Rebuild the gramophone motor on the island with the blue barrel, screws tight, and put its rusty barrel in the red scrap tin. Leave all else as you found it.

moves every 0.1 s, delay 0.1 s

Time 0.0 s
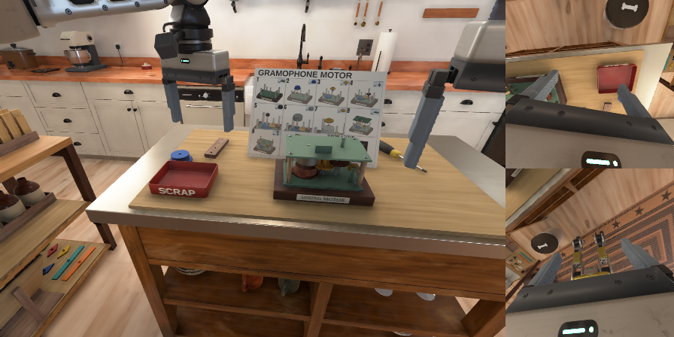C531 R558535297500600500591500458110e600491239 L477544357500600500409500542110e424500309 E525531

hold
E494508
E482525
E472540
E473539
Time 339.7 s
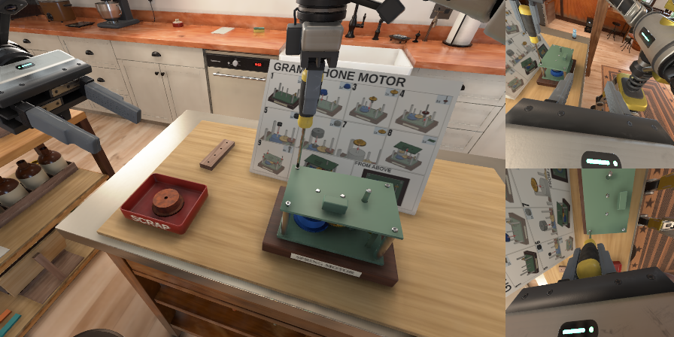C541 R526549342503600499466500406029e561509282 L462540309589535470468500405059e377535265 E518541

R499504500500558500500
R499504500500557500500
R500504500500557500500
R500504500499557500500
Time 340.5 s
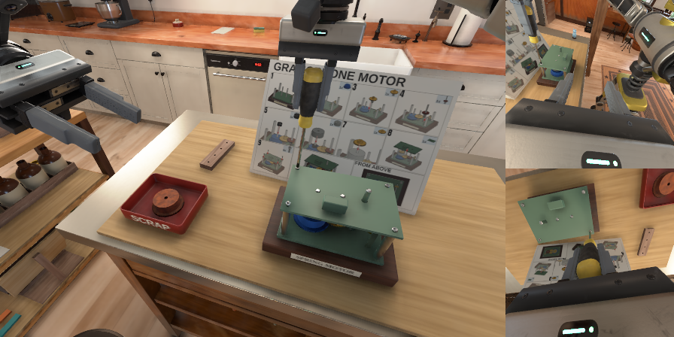C541 R525549341498600498415500553029e561508281 L462540309589535470468500405059e377535265 E518541

R500504501499534500500
R500504501499514500500
hold
hold
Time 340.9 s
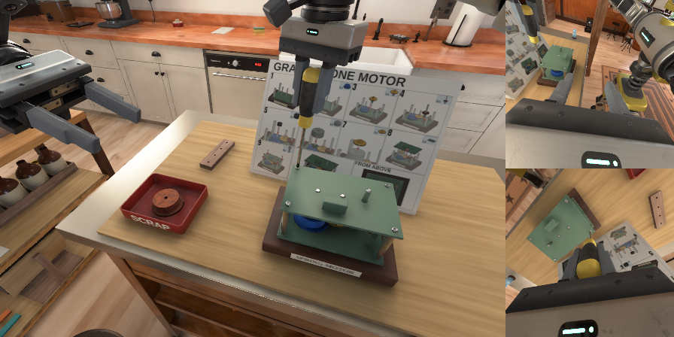C541 R526549341498600498427500568029e561508281 L462540309589535470468500405059e377535265 E518541

R500504500499520500500
R500505501499538500500
R500505501499546500500
R500505501499547500500
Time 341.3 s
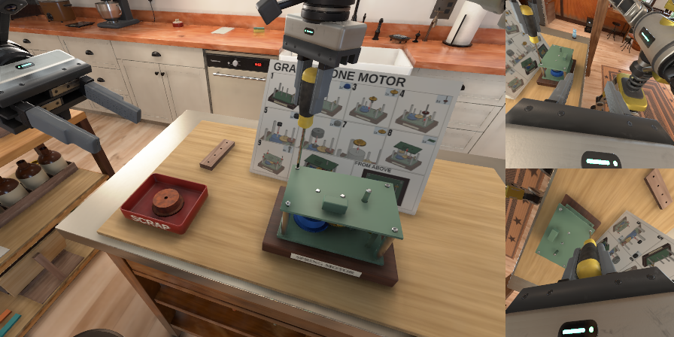C541 R525549342497600499469500595029e562507281 L462540309589535470468500405059e377535265 E518541

R500505500499547500500
R500505500499545500500
R501505500499530500500
hold
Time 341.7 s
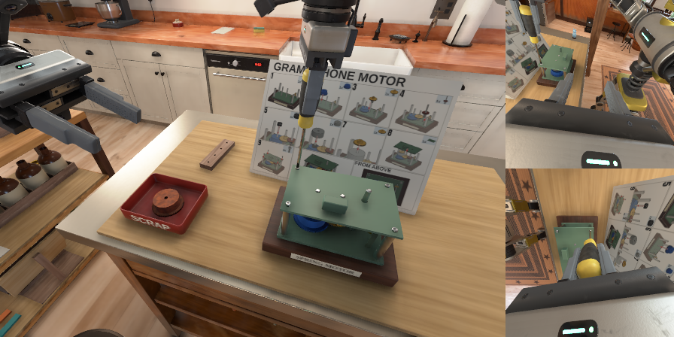C541 R525549342497600501514499599029e564505280 L462540309589535470468500405059e377535265 E518541

hold
hold
R500497500499502500500
R500490500499500500500
R500484500
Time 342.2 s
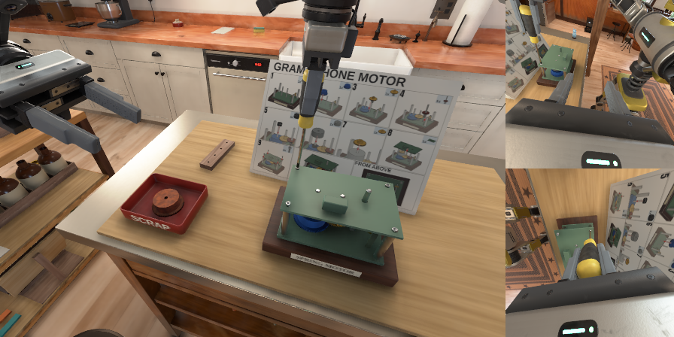C541 R525549341496600500515501599029e563505279 L462540309589535470468500405059e377535264 E518541

R500480498500496500500
R498490495501476499500
R498497493502454499500
R498500491502444500500
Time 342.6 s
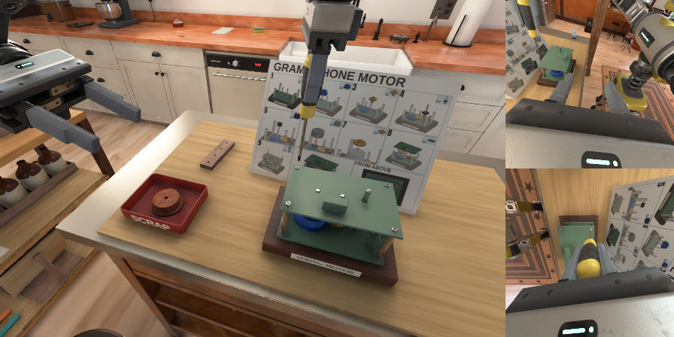C541 R525543340497600500491500600029e562503279 L462539309589535470468500405059e377535264 E518541

R497500490502442500500e510497497
R497499490502442499500
R497499490502442499500
R497500490502442499500
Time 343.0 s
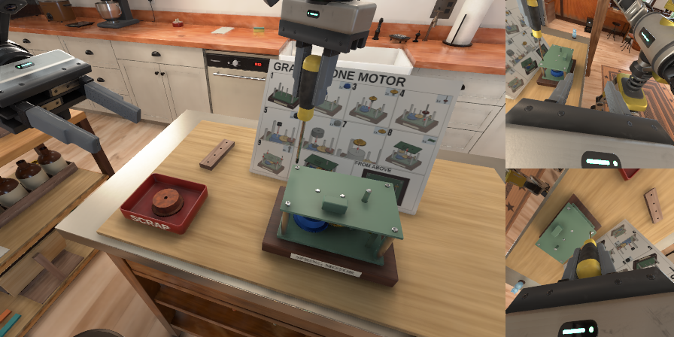C541 R524543336497600501413497549029e567503278 L462539309589535470468500405059e377535264 E518541

R497499490502442499500
R497499490502442499500
R497499491501442499500
R496499491501442499500
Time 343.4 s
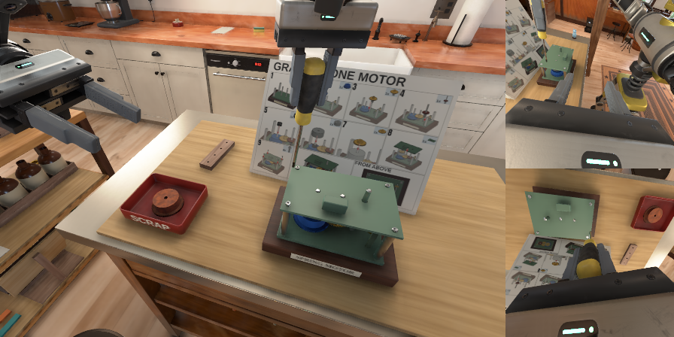C541 R522543332498600501406498465029e570504278 L462539309589535470468500405059e377535264 E518541

R496500490501442499500
R497500490502442499500
R498499491502442499500
R497499490501442499500
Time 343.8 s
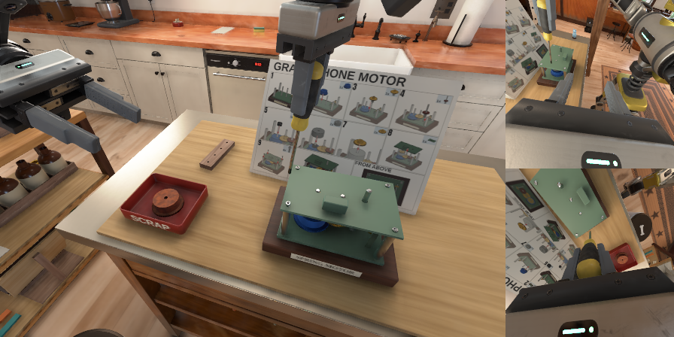C541 R521542328498600502456501410029e573506278 L462539309589535470468500405059e377535264 E518541

R497499490501442499500
R497499490501441498500e504499499
R497499490501441498500e503494497
R496499491501442498500e503497498
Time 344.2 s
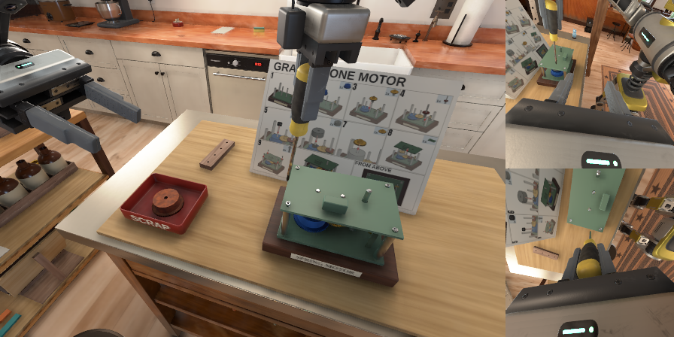C541 R520542324498600502540503409029e574506278 L462539309589535470468500405059e377535264 E518541

R497499491501442499500e503500499
R497499490501442498500e504496497
R497499490501442498500e503497498
R497499490501442498500e503501500
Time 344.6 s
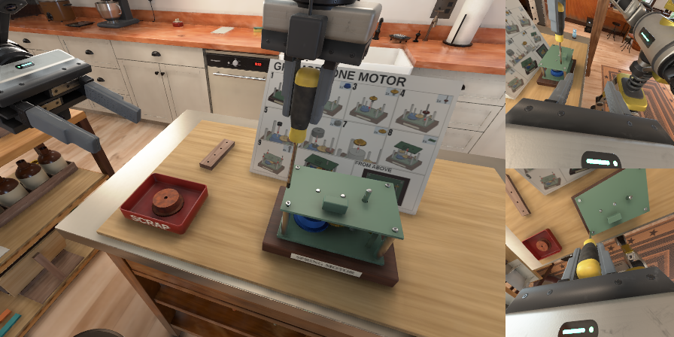C541 R518542319499600503596502471029e576505277 L462539309589535470468500405059e377535264 E518541

R497499491501446498500e503497498
R498499495500466499500e501494497
R499500498
R500500500500498500500
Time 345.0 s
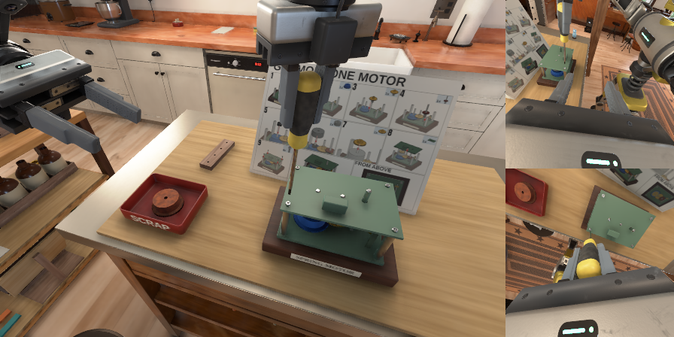C541 R517542316499600503594500533029e576504276 L462540309589535470468500405059e377535264 E518541

hold
hold
R500508500501496500500
R500516500501493500500
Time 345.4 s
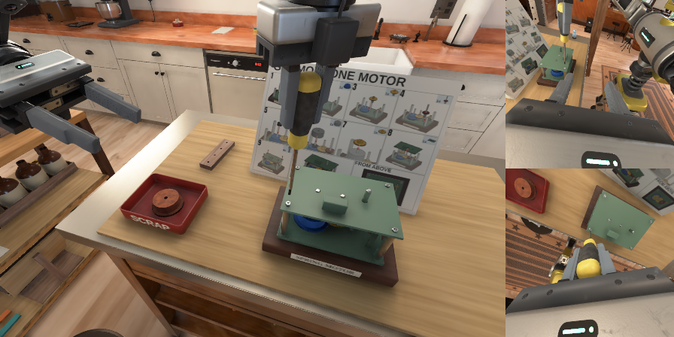C541 R517542317499600503594500534029e577505276 L462540309589535470468500405059e377535264 E518541

R501517500500495500500
R501514501500502500500
R500508500500523500500
R500504500500544500500
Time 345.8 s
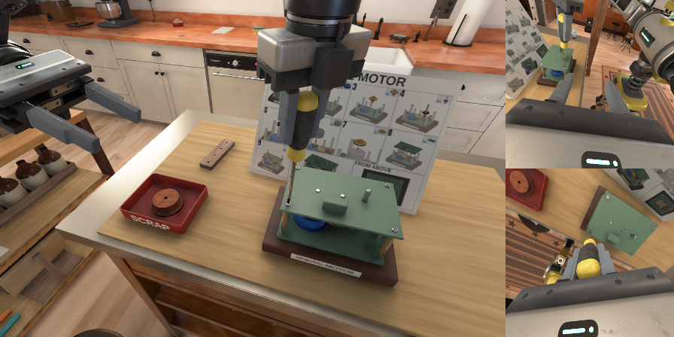C541 R518548317499600504594500534029e578507277 L462540309589535470468500405059e377535265 E518541

R501503500500554500500
R501503500500556500500
R501503500500557500500e496489496
R501503500500557500500
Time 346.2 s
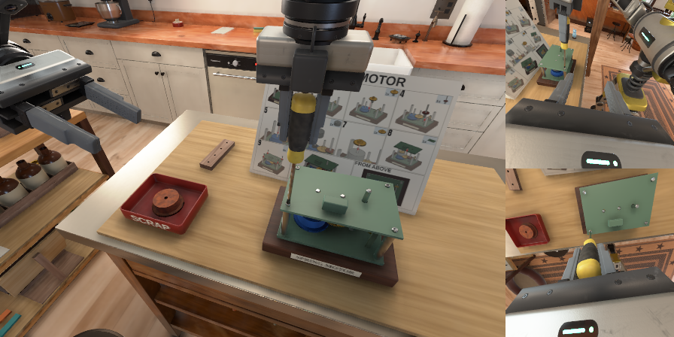C541 R518548317502600504586500448029e577503276 L462540309589535470468500405059e377535265 E518541

R500503500500557500500
R500503500500557499500
R500503500500556500500e494489496
R501504500500556500500
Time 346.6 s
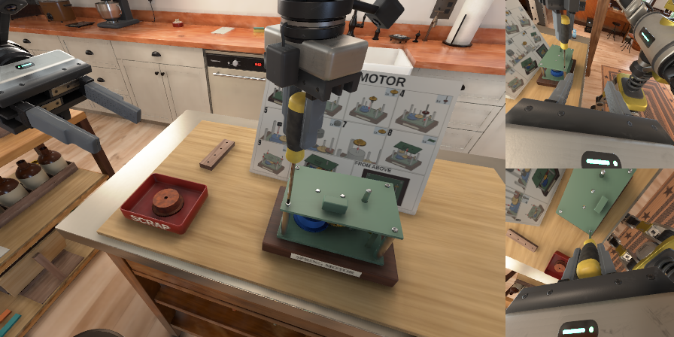C541 R518548316504600501529500404029e574498274 L462540309589535470468500405059e377535265 E518541

R500503499500557500500
R500503499500557499500
R500503500499557499500
R500503500499557500500e494489495
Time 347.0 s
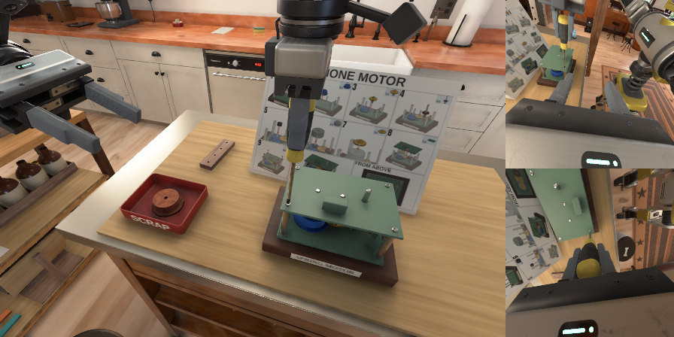C541 R518548316503600498440500420029e572495273 L462540309589535470468500405059e377535265 E518541

R500503499500557500500
R499503499500556499500
R499503499500556499500
R499504500499557500500
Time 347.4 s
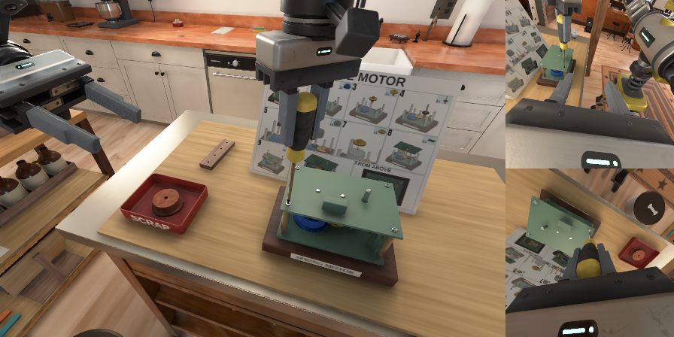C541 R518548316501600496402500480029e571490270 L462540309589535470468500405059e377535265 E518541

R500504500499557500500
R499504500499557500500e492486491
R499504500500557500500
R499504500500556499500
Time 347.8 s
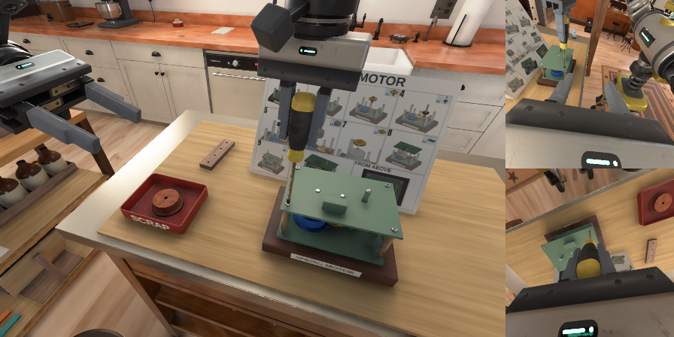C541 R518548316497600497420500560029e568484266 L462540309589535470468500405059e377535265 E518541

R499504500499556500500
R499504500499557500500
R499504500500557500500
R499503500500553500500
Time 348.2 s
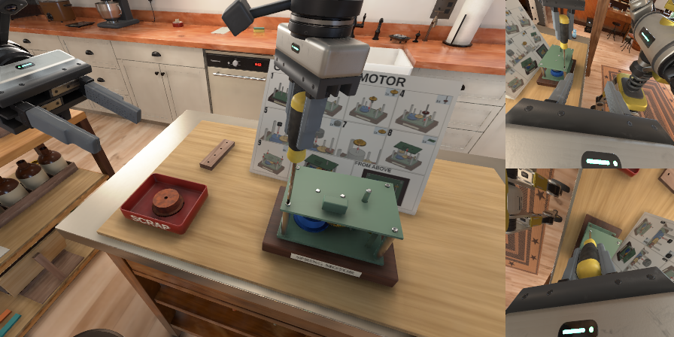C541 R517548316496600500490500599029e563479261 L462540309589535470468500405059e377535265 E518541

R499499501500533500500
R499495500499508500500
R500494500499478500500
R500497499500454500500e511508508
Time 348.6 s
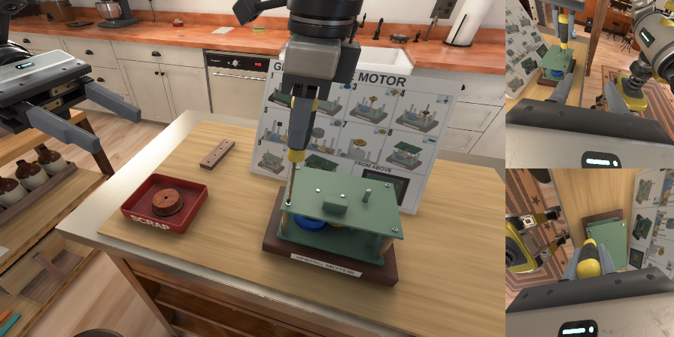C541 R517547316496600500515501599029e562478260 L462539309589535470468500405059e377535264 E518541

R500499500500442500500
R500500500500440500500
R501500500500440500500
R501500500500440500500
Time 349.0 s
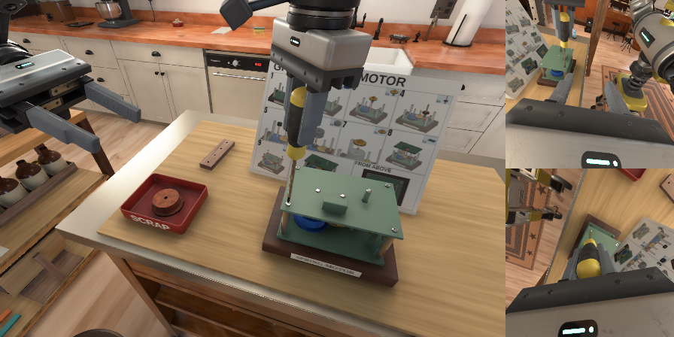C541 R517547316497600497442501582029e567484265 L462539309589535470468500405059e377535264 E518541

R500500499500440500500
R500500499500440500500e505511508
R501500500500440500500
R501500500500440500500
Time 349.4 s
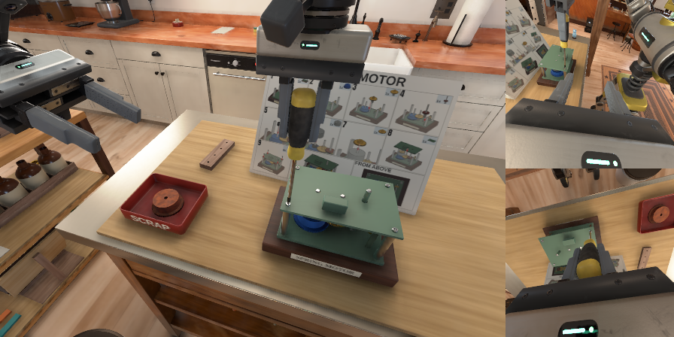C541 R518547316500600496400500506029e570489269 L462540309589535470468500405059e377535264 E518541

R501500500500441500500
R500500501500440500500
R500500501500440500500e503510506
R500500500499440500500
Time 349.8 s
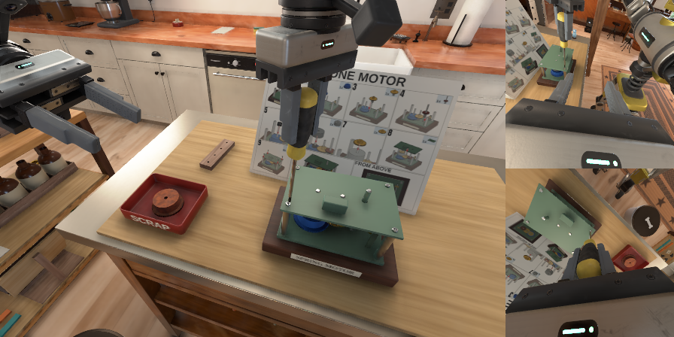C541 R518547316504600498441501419029e572494272 L462540309589535470468500405059e377535264 E518541

R500500500499440500500
R500500500500440500500
R500500501500440500500e506508503
R500500501500440500500
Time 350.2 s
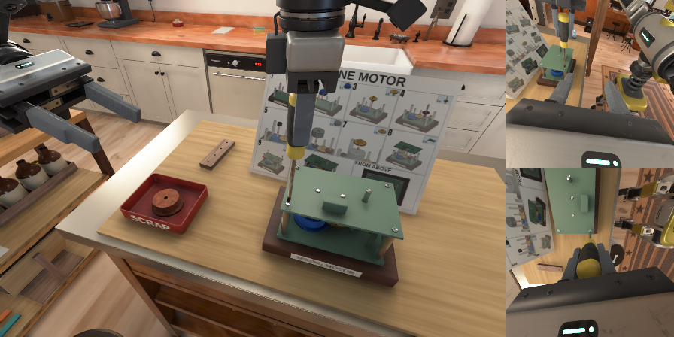C541 R518547316504600501526500403029e574499274 L462539309589535470468500405059e377535264 E518541

R500500500500440500500
R500501500500440500500
R499500501500440500500
R499500500499444499500e503508503
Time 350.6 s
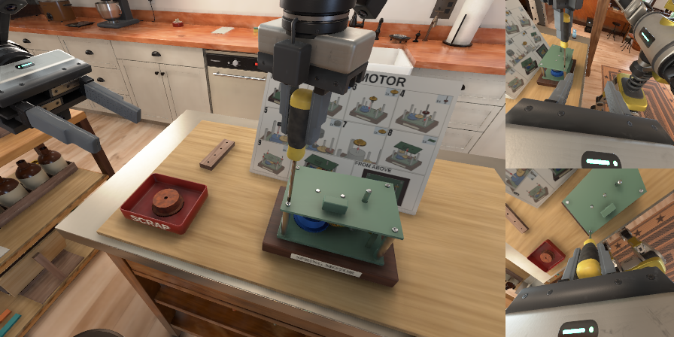C541 R518547317502600504587501450029e577504276 L462540309589535470468500405059e377535264 E518541

R499500500500465499500
R500500500500487500500
hold
hold
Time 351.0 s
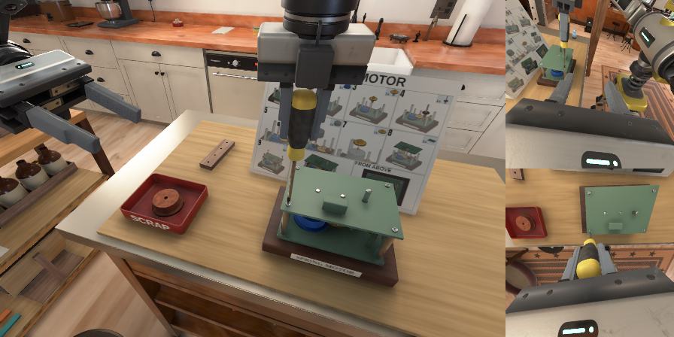C541 R518547317500600504600500491029e577505276 L462540309589535470468500405059e377535264 E518541

R500504500500500500500
R499507500500504500500
R500506500500525500500
R500504500500547500500
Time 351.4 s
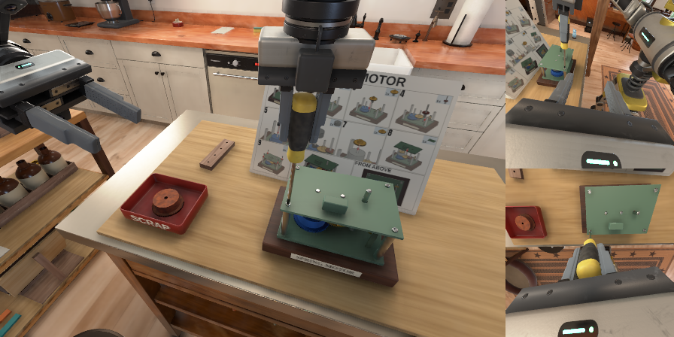C541 R518548317501600504599500484029e577505276 L462540309589535470468500405059e377535265 E518541

R501504500500558500500
R501504500500560500500e495489496
R500504500500561500500e494488496
R500504499500561500500e494489496
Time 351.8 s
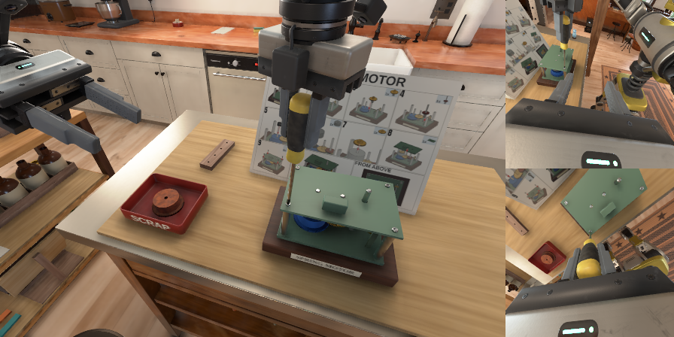C541 R518548317503600502554500416029e575500275 L462540309589535470468500405059e377535265 E518541

R500504499500561500500
R500504500500561500500
R500504500499560500500
R500504500500560500500
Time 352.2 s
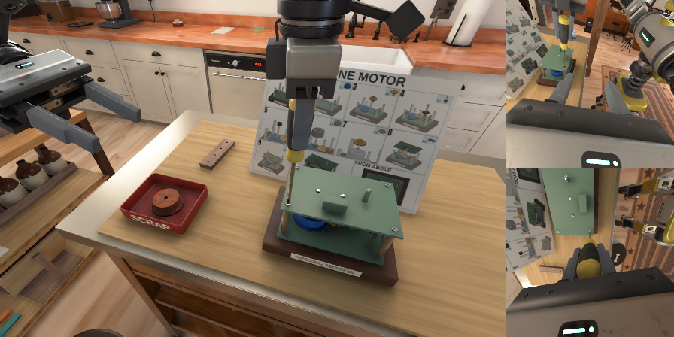C541 R518548316504600499468500405029e573496273 L462539309589535470468500405059e377535265 E518541

R499504499500561500500e495488494
R499504499500561499500e494487493
R499504500499561500500e495488494
R499504500499561500500
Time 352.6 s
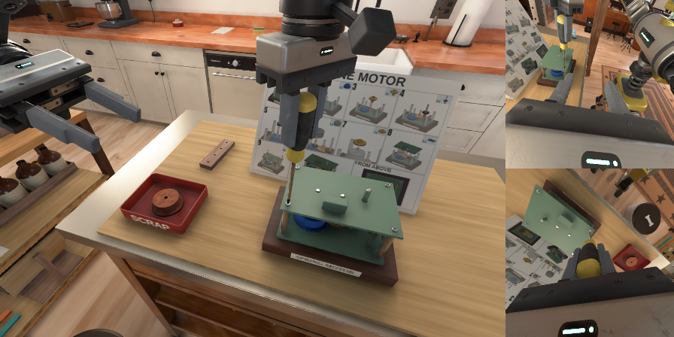C541 R518548316501600496403500477029e571491270 L462539309589535470468500405059e377535265 E518541

R499504500500561500500
R499504500500560500500
R499504500500560500500
R499504501499561500500e490485489
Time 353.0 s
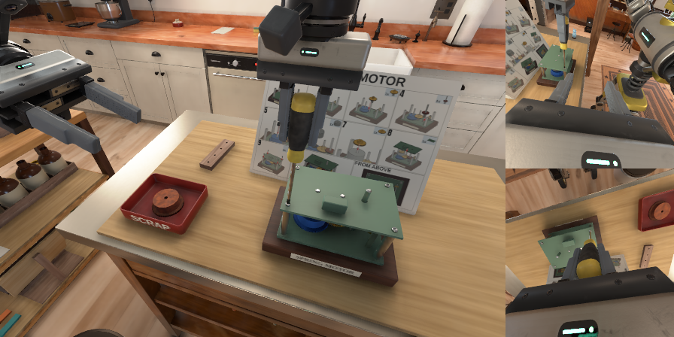C541 R518548316497600497421500561029e569486267 L462540309589535470468500405059e377535265 E518541

R499504501499561500500
R499504500500561500500
R499504500500561500500
R500503501500556500500
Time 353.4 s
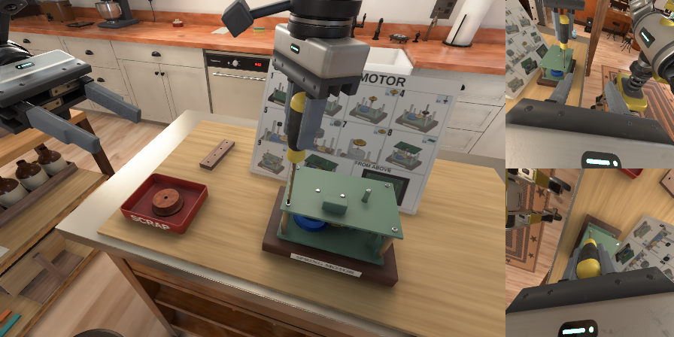C541 R517548316495600500498500600029e564479261 L462539309589535470468500405059e377535265 E518541

R500499501499536500500
R500495500500510500500
R500494499500478500500
R500497499500453500500
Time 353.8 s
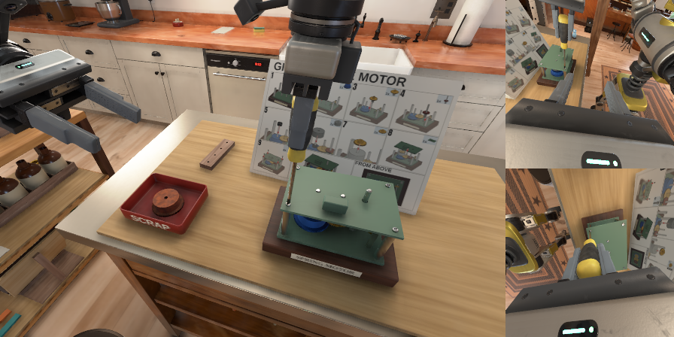C541 R517547316496600501515500599029e563478260 L462539309589535470468500405059e377535264 E518541

R500500500500442500500
R500500500500440500500
R500500499500440500500e508513511
R500500500500440500500
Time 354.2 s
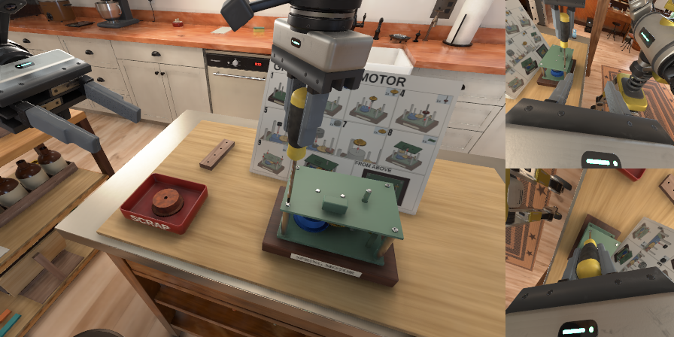C541 R517547316497600497434500575029e568484265 L462539309589535470468500405059e377535264 E518541

R500500500500440500500
R501500500500440500500
R501500500500440500500
R501500500500440500500
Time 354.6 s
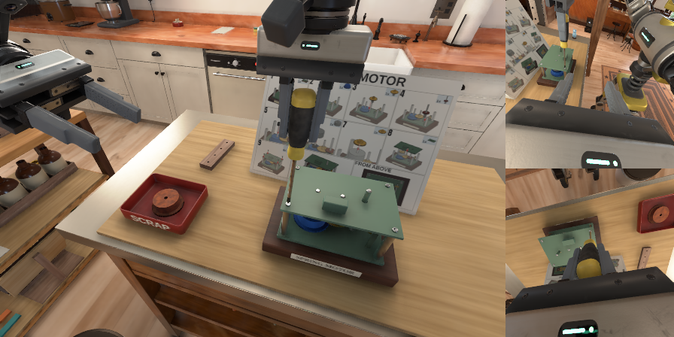C541 R518547316500600495400500495029e571491270 L462540309589535470468500405059e377535264 E518541

R501500500500440500500e503509506
R501500500500440500500
R500500500500440500500
R500500500500440500500
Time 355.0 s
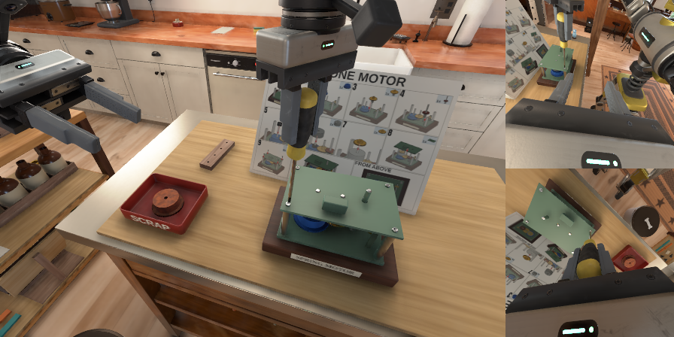C541 R518547316504600498441500419029e572495273 L462540309589535470468500405059e377535264 E518541

R500500501500440500500
R500500501500440500500e504508504
R500500500500440500500
R500500500500440500500
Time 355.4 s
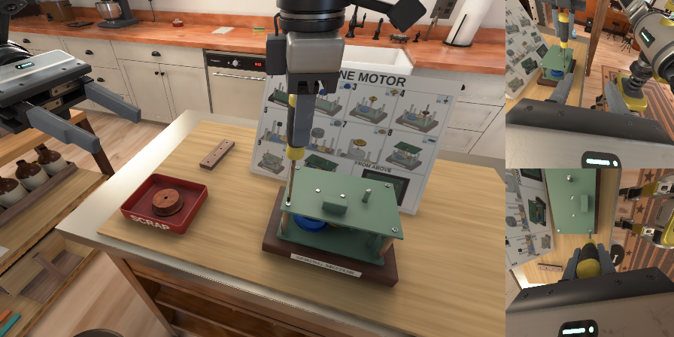C541 R518547316504600501516500401029e575499274 L462540309589535470468500405059e377535264 E518541

R500500501500440500500
R499500501500440500500
R499500500500440499500
R499501500500444499500e504507502
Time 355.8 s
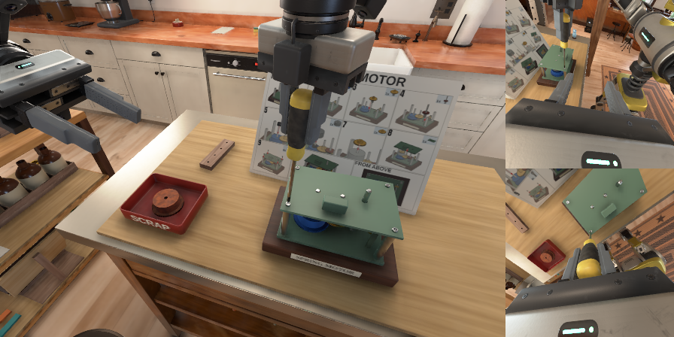C541 R518547317502600504587501450029e577505276 L462540309589535470468500405059e377535264 E518541

R500505500499465500500
R500507500500491500500
R500506500500523500500
R500505500500548500500
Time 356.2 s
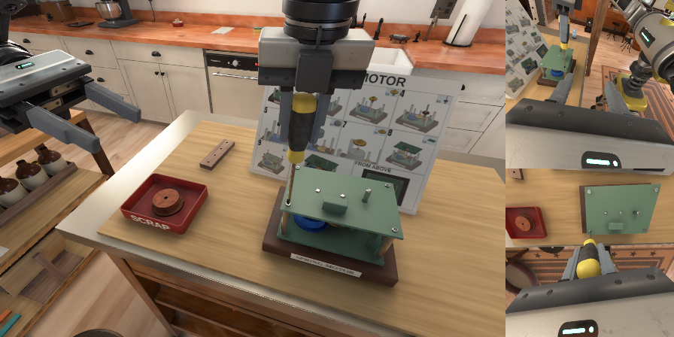C541 R518548317501600505599500484029e578505277 L462540309589535470468500405059e377535265 E518541

R501504500500558500500
R501504500500561500500
R500504500500561500500e494489496
R500504500500561500500e494488496
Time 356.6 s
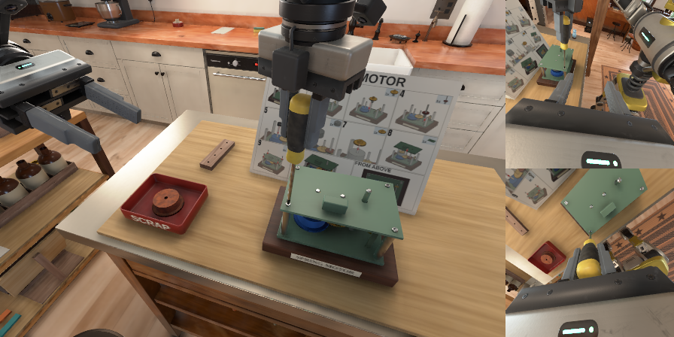C541 R518548317503600503554500416029e575501275 L462540309589535470468500405059e377535265 E518541

R500504499500561500500e495490496
R500504499500561500500e495491497
R500504500500561500500e495491496
R500504500499562500500e495491496
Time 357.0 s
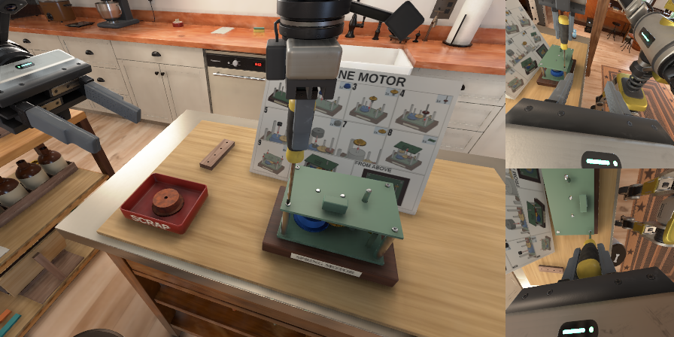C541 R518548316504600499458500409029e573497274 L462539309589535470468500405059e377535265 E518541

R499504500500562500500e496490495
R499504499500561499500e496489495
R499504500500561500500e496489494
R499504500500561500500
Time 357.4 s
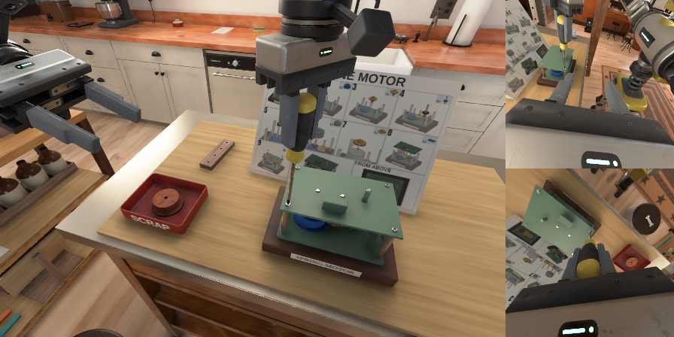C541 R518549316501600496406500465029e572492271 L462539309589535470468500405059e377535265 E518541

R499504500500561500500
R499504500500561500500
R499504500499561500500
R499504501499561500500e491485490
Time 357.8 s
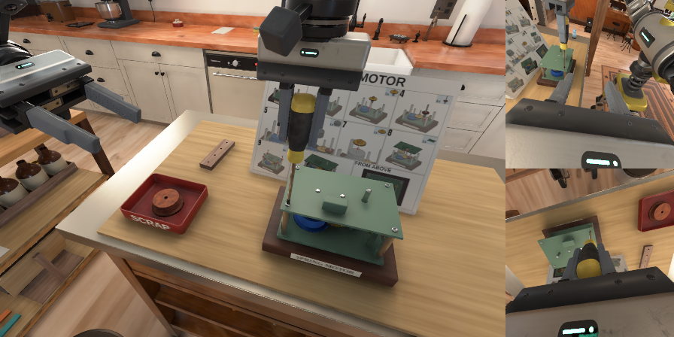C541 R518549316497600497420500561029e570487268 L462539309589535470468500405059e377535265 E518541

R499504501500561500500
R499504500500562500500
R500504500500562500500
R500504501499557500500
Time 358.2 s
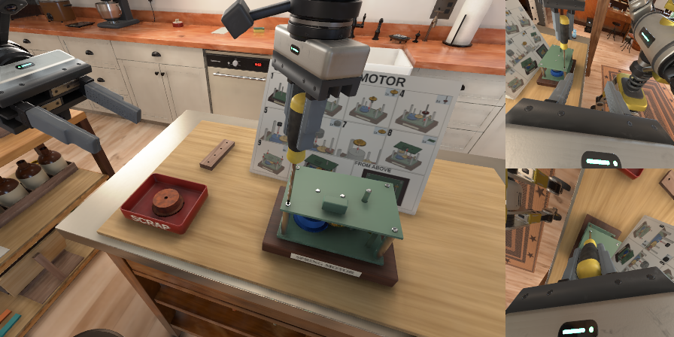C541 R517549316496600500487499599029e566480262 L462540309589535470468500405059e377535265 E518541

R500504501499536500500
R499504500500514499500
hold
hold
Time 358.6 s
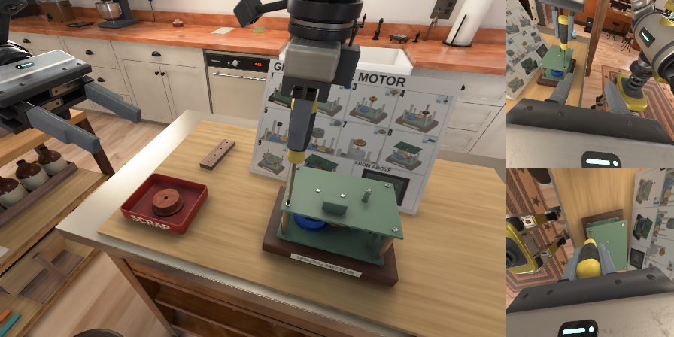C541 R517549316496600502529499596029e563478260 L462540309589535470468500405059e377535265 E518541

R501499500
R501495500499497500500
R500494500499476500500
R500497500500453500500
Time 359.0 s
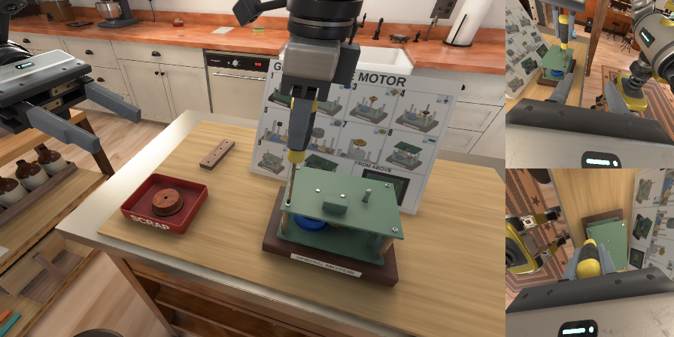C541 R517547316496600501523500597029e564479261 L462539309589535470468500405059e377535264 E518541

R500500500500442500500
R500500500500440500500e510513511
R500500499500440500500
R500500499500440500500
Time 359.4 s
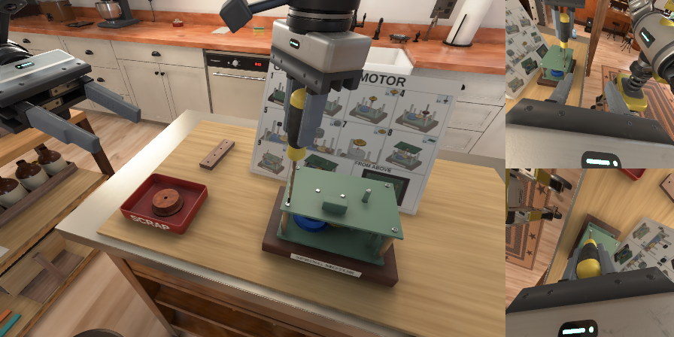C541 R517547316497600497434500575029e569485266 L462539309589535470468500405059e377535264 E518541

R501500500500440500500
R501500500500441500500
R501500500500440500500
R501500500500440500500e503511507
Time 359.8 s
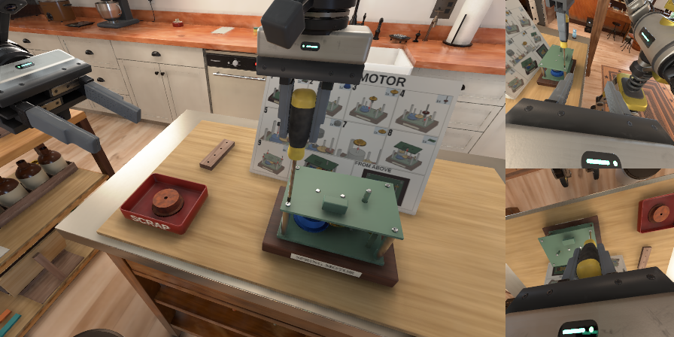C541 R518547316500600496400500507029e571491270 L462540309589535470468500405059e377535264 E518541

R500500500500440500500
R500500500500440500500
R500500500500440500500
R501500500499440500500e503509505
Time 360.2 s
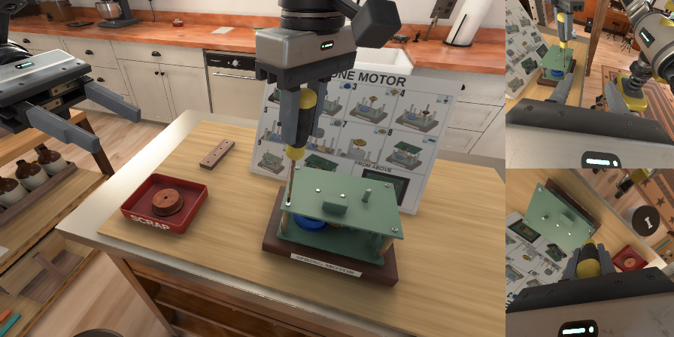C541 R518547316503600498441500419029e573496273 L462539309589535470468500405059e377535264 E518541

R500500501499440500500
R500500501500440500500
R500501500500440500500
R500500500500440500500
